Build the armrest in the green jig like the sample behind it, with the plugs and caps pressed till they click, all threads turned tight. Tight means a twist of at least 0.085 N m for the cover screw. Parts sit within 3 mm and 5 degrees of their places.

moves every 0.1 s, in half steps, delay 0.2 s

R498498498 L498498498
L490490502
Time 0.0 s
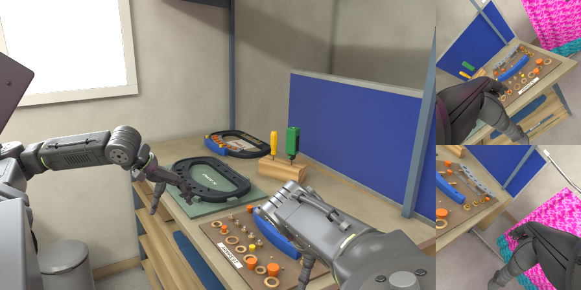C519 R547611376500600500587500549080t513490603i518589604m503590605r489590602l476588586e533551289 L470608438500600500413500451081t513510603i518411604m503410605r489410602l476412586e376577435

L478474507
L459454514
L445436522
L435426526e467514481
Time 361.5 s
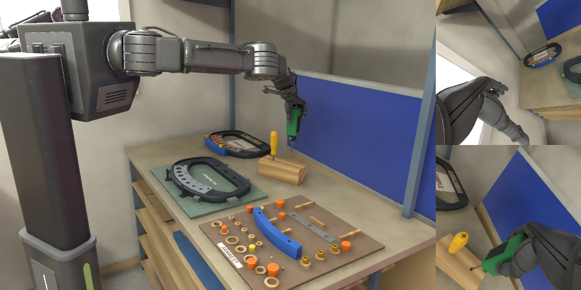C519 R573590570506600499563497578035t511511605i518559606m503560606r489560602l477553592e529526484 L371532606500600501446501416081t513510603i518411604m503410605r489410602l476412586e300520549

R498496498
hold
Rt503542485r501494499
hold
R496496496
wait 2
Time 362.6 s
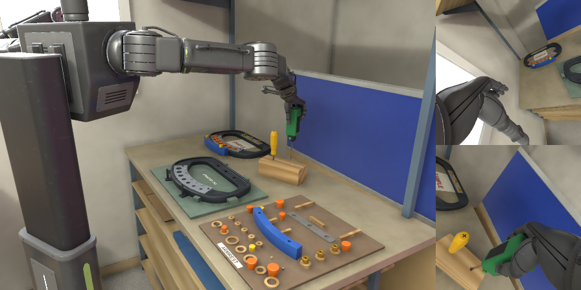C519 R572590570506600499563497577035t511511605i518559606m503560606r490560602l477553592e529526484 L371532606500600501446501416081t513510603i518411604m503410605r489410602l476412586e300520549

R500526500500506498500
R500524498
R500526496500502500500t504542485
R498536496
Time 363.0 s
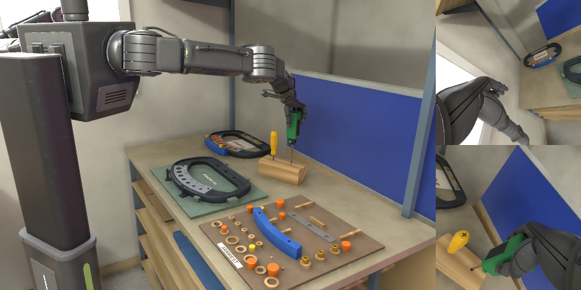C519 R573594570507600498566497575035t511511605i518559606m503560606r490560602l477553592e528528486 L371532606500600501446501416081t513510603i518411604m503410605r489410602l476412586e300520549

R498548498
R498558498
R498560496
R496550498
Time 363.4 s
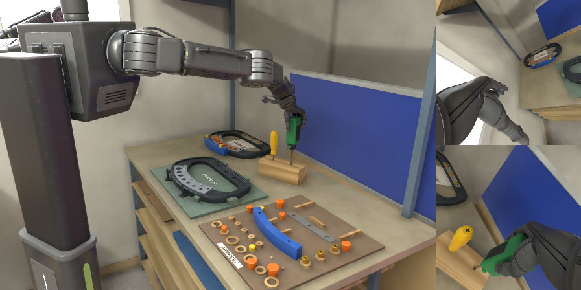C519 R573601570506600498566497575035t512511605i518559606m503560606r490560602l477553592e526532488 L371532606500600501446501416081t513510603i518411604m503410605r489410602l476412586e300520549

R498536496
R498522498
R498508496
hold
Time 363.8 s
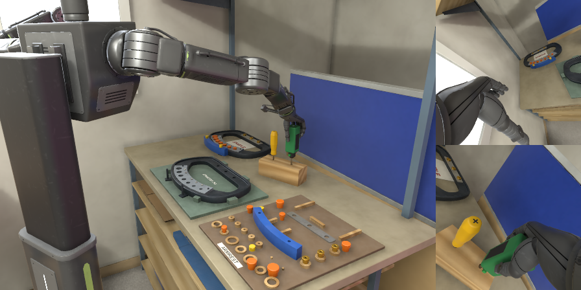C519 R573609570506600498566497575035t512511605i518559606m503560606r490560602l477553592e524536491 L371532606500600501446501416081t513510603i518411604m503410605r489410602l476412586e300520549

hold
hold
R498498496t501523496i499488497m501492498r500497499
Rt499500500i500499500m500499500r500499500
Rt500499500i500501500m500501500r500501500l500501500
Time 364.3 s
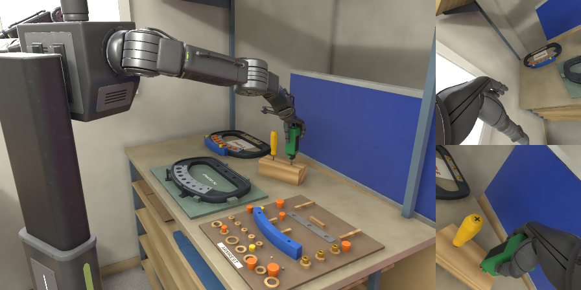C519 R573609570507600498566497575036t512511605i518559606m503560606r490560602l477553592e524537491 L371532606500600501446501416081t513510603i518411604m503410605r489410602l476412586e300520549

Rt500499500i500502500m500502500r500502500l500502500
R498496498t500499500i500502500m500502500r500503500l500503500
Rt500498500i500503500m500503500r500503500l500504500
Rt500496499i500507499m500507499r500508500l500512500
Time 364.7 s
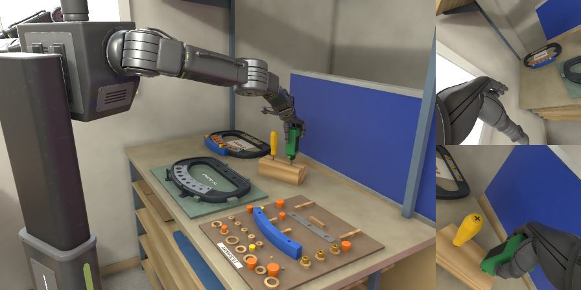C519 R573609570507600498566497575041t513508605i518562606m503561606r490561602l477555592e524537491 L371532606500600501446501416081t513510603i518411604m503410605r489410602l476412586e300520549

Rt500494499i500512499m500512499r500513500l500519500
Rt500491499i500515499m500516499r500517500l500521498
Rt500492500i500513500m500513500r500513500l500515497
Rt500495500l500508497
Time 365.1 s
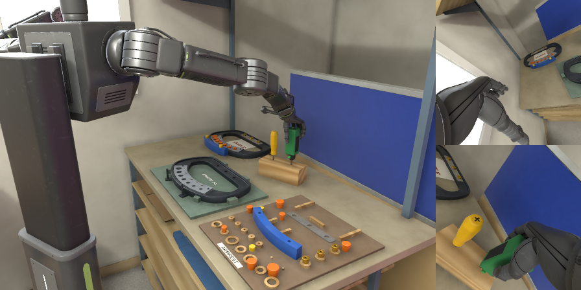C519 R573609570507600498566497575054t512504604i518571605m503570605r490571602l476570593e524537491 L371532606501600501446501416081t513510603i518411604m503410605r489410602l476412586e300519549

Ri500503500
hold
hold
hold
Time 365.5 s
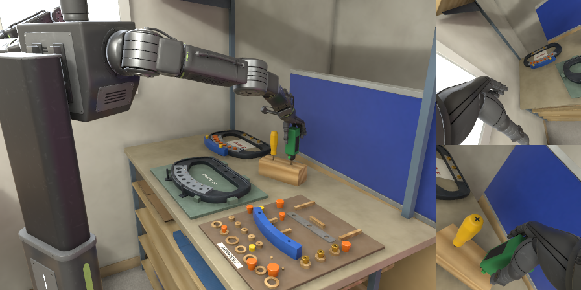C519 R573609570507600498566497575070t512498604i518581605m503581605r490581602l476582589e524537491 L371532606501600501446501416081t513510603i518411604m503410605r489410602l476412586e300519549

Rt500501500
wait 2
R498486496
R498464496e512474494
R500434496
R500410496
R494394494
R488388490
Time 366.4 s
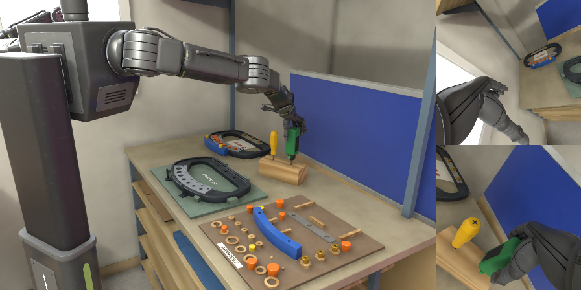C519 R573604570507600498566497575069t512498604i518581605m503581605r490581602l476582589e526532489 L371532606501600501446501416081t513510603i518411604m503410605r489410602l476412586e300519549

R471398481
R445418466
R426442455e525458431
R412462447e521466429
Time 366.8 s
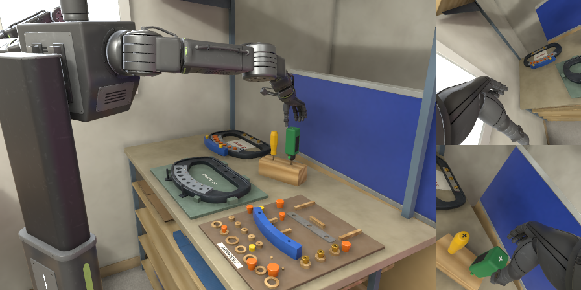C519 R570586568507600498566497575069t512498604i518581605m503581605r490581602l476582589e530523481 L371532606501600500446501416081t513510603i518411604m503410605r489410602l476412586e300519549

R416474449
R428484455
R447490468
hold
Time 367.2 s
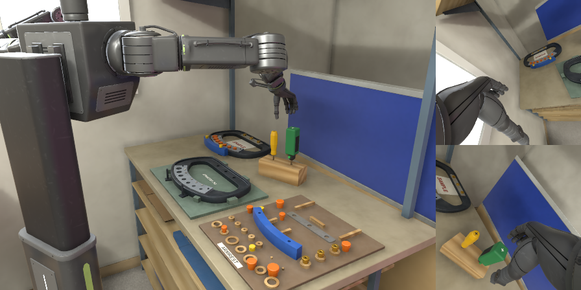C519 R558581562507600499566496575069t512498604i518581605m503581605r490581602l476582589e533519470 L371532606501600501446501416081t513510603i518411604m503410605r489410602l476412586e300519549

hold
hold
hold
hold
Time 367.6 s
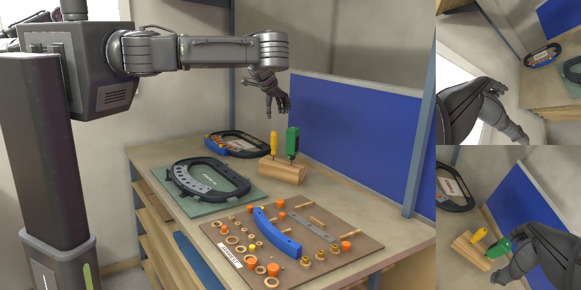C519 R553580559507600498566497575069t512498604i518581605m503581605r490581602l476582589e534518468 L371532606500600501446501416081t513510603i518411604m503410605r489410602l476412586e300519549

Rt500499500
Rt500498500i501503500m501501500r500494500l501498501
Rt500495500i501506500m501504500r500471493l502483504
Rt500493499i502507499m502507500r501455473l505459495
Rt500493499i502505499m502508500r502461458l506452473
Rr502481462l504469460
